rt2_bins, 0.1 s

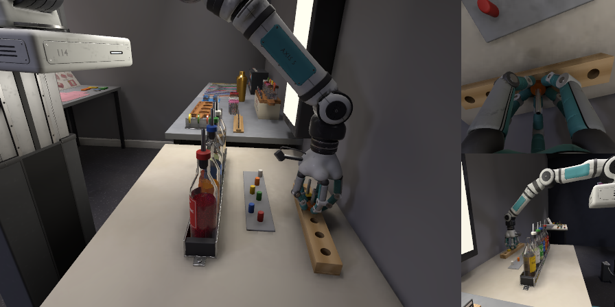R 741 37 45, 0 0 -100, 88 47 0, 27, tips 0 -21 147, 21 -6 147, 13 17 147, -13 18 147, -19 -6 147. Base. Camera 625 -525 401, -17 91 -39, 98 20 4

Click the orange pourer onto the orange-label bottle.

0 128 128 128 128 128 128 225 128 127 128 129 128 128 128 128 128 129 127 128 127 128 128 128 128 128
